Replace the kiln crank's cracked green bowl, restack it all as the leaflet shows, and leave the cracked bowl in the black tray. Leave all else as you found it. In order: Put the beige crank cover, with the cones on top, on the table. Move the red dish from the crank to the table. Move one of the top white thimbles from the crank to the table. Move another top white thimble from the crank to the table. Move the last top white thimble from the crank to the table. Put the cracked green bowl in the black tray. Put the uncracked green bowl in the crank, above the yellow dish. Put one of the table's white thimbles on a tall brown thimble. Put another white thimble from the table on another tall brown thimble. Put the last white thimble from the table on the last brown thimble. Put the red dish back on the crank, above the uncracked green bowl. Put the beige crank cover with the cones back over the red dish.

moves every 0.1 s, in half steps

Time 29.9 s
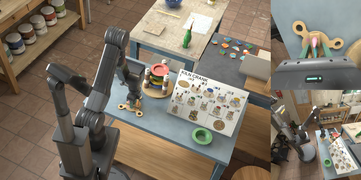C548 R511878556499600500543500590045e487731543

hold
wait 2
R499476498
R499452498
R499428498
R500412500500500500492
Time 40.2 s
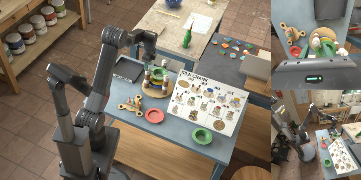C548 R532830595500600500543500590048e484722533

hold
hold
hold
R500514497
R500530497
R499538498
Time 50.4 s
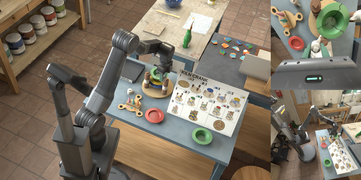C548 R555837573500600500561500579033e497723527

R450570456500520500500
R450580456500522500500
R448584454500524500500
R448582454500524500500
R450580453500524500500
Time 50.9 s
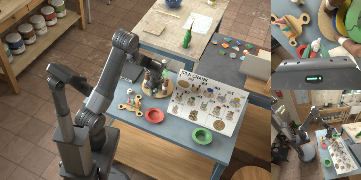C548 R543858563500600500575500566033e497725529

R454580458500522500500
R466572470500514500500
R482562484500506500500
R494544492
R498528497502502499515
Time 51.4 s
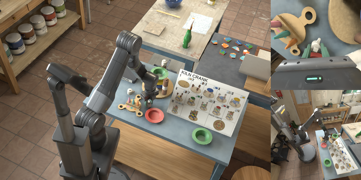C548 R536877556500600499582501557033e502734537

hold
R497502500
hold
hold
hold
R499476498
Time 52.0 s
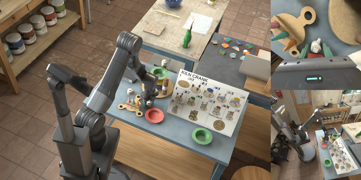C548 R535878556500600500583500556048e502735538

R499450498
R501426504500502500500
R504412515500504500500
R512408531500508500500
R519410546500512500500
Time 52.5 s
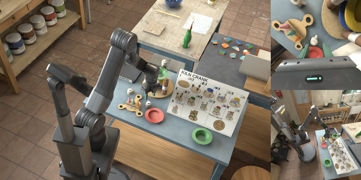C548 R537861558500600500584500554048e495723529

R522416554498514501500
R523420555500516500500
R527428563500516500500
R529436572500516500500
R532450579500516500500
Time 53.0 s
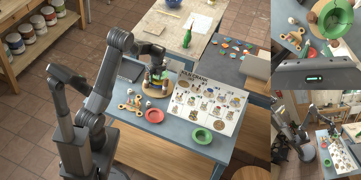C548 R545838577500600500592500540048e492721528

R534462585500514500500
R537472588500514500500
R538480590502514499500
R538482590502514499500
R536482587502514499500
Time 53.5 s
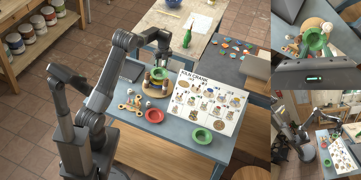C548 R555830602500600499596500527048e497734540

R530486573502512499500
R523492558501510502500
R515502534
R507512515502502499500
R501508504
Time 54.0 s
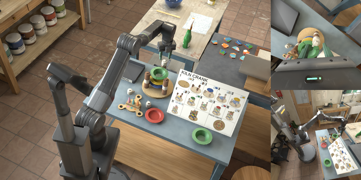C548 R561830615500600500598500520048e501746549

hold
hold
hold
hold
R499514498
R499528498
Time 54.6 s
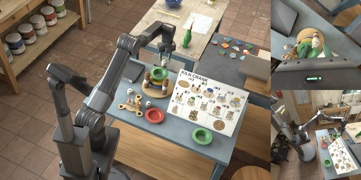C548 R561833616500600500598500520048e502747549

R499536498
R497534500
R496528498
R498518497
R499508498
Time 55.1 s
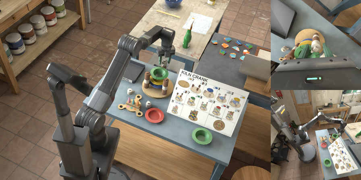C548 R561840616500600500598500520048e503750551

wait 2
R496498498500500500460
R498498497500500500460
R499496498500500500460
hold
R497498500500500500460
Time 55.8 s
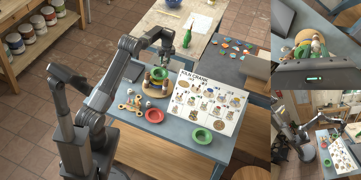C548 R561840616500600500598500520033e503750551

R496500498500500500490
R496500498500500500490
R498500497500500500490
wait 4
R497484500
R496470498
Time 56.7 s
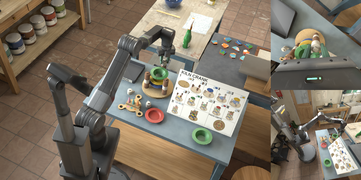C548 R561839616500600500598500520033e503750551

R486464498
R469468496
R441486496
R417504495
R403516493
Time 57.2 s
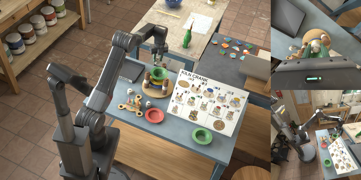C548 R547836615500600500598500520033e495741548

R399520491
R398526487
R401534481
R408542474
R414548469
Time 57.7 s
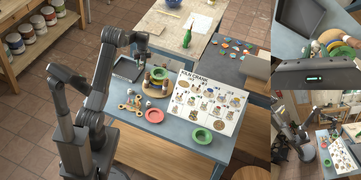C548 R520845610500600500598500520033e482733547

R421554461
R425560457
R428562455
R430562453
R434562455
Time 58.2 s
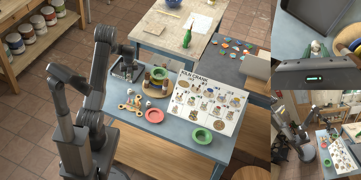C548 R502861600500600500598500520033e473731548

R439562459
R458560470
R479554483
R492540493
R498526497500500500515
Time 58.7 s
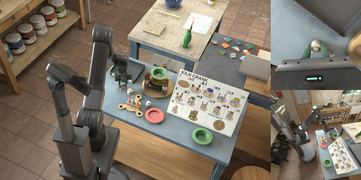C548 R493876594500600500598500520033e469737554

R500512497
hold
hold
hold
hold
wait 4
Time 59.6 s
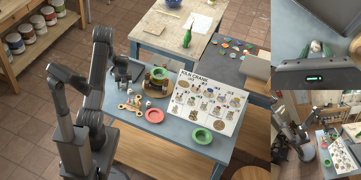C548 R493878593500600500598500520048e469738555

hold
R502498499
hold
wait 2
R499476498
R500450500500500500476
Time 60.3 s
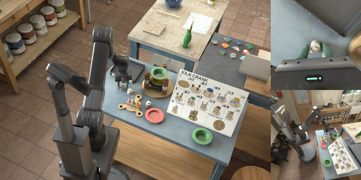C548 R493876594500600500598500520048e469737554

R508430501
R522420505
R545422515
R567428523
R577430526
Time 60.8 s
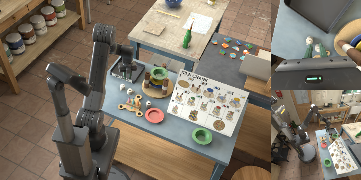C548 R502856597500600500598500520024e473728544

R577430526
R577432526
R579434522
R585444514
R593458505
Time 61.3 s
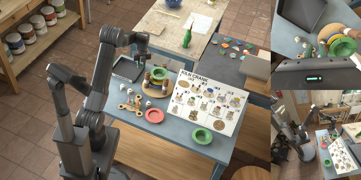C548 R522840603500600500598500520024e482727540

R599480490
R599500477
R587510472
R570514475
R543516484
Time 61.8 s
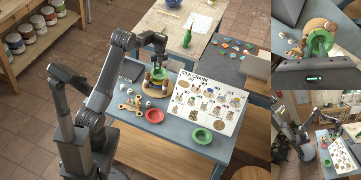C548 R550838599499600500598501520024e495732540

R521520491
R505512496
hold
hold
R499498498
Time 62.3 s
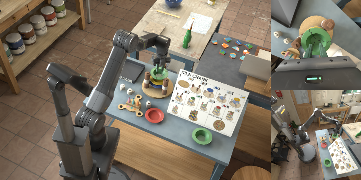C548 R553841598500600500598500520024e498734541

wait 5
R496498498
hold
hold
R497498500
hold
R497500500
R499512498
R499528498
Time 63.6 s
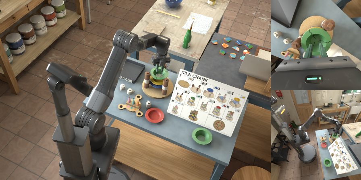C548 R552842598500600500598500520024e498735541

R499536498
R499534498
R498528497
R498518497502500499514
R497508500
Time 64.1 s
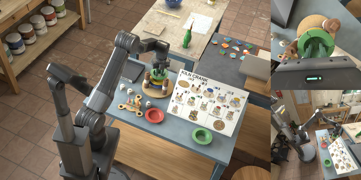C548 R553851598500600500598500520024e499738544

R497500500500502500500
hold
R499498498
hold
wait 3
R499482498
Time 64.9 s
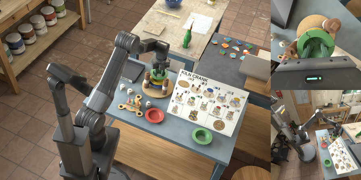C548 R553851598500600500598500519034e499739544

R499464498
R498440497
R494426499
R487428506
R476444514
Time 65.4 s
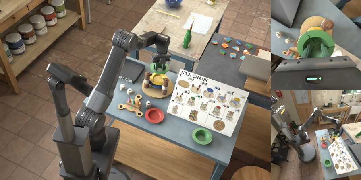C548 R552836598500600500598500519034e496732539

R452470533
R429494549
R415514557
R414528558
R419542556
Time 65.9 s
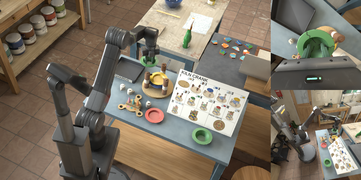C548 R533836612500600499598500519034e486733545

R423552554
R424558552
R424558552
R424558550
R426556551
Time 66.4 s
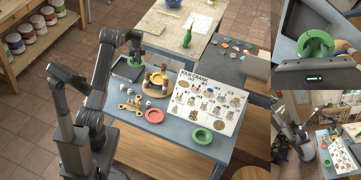C548 R514851625500600499598500519034e477743557

R432554546
R443552538
R466542522
R486530508
R497514500
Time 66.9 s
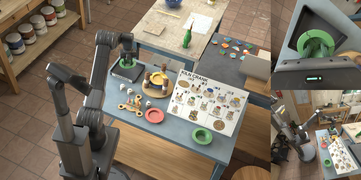C548 R500865635500600499598500519034e471753565

hold
R500498497
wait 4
R502498499
hold
hold
hold
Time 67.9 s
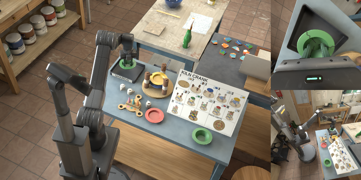C548 R500866636500600500598500519034e471754565

R500518497
R500536497
R500540497
R499530498
R499522498
